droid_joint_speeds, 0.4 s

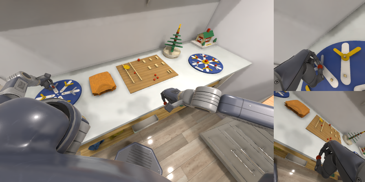R joints 41 93 -94 123 62 -59 51, 392 -38 133, 0 0 -100, 77 64 0, 5, tips 17 32 107, 18 60 108, 6 46 63, -10 43 56, -22 42 51. L joints 95 78 -94 37 96 -42 -17, 303 808 20, 0 0 -100, -70 -71 0, 5, tips 17 -32 107, 19 -59 109, 7 -45 63, -10 -43 56, -22 -42 51. Torso joints 581. Base. Head 20 53. Camera 102 28 584, 56 20 -80, 34 -94 0

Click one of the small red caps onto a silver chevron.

[0.00, 0.00, 0.00, 0.00, 0.00, 0.00, 0.00, 1.00, 0.000, 0.000, 0.000, 0.000, 0.000, 0.000, 0.000, 0.000, 0.000, 0.000, 0.000, 0.000, 0.000, 0.000, 0.000, 0.02, 0.04, -0.02, 0.03, 0.02, -0.02, 0.02, 0.84, 0.000, 0.024, 0.002, -0.004, -0.026, 0.001, 0.000, 0.001, 0.006, 0.000, 0.003, 0.005, 0.001, 0.001, 0.003, -0.001, 0.000, 0.000, 0.000, 0.00, 0.00]
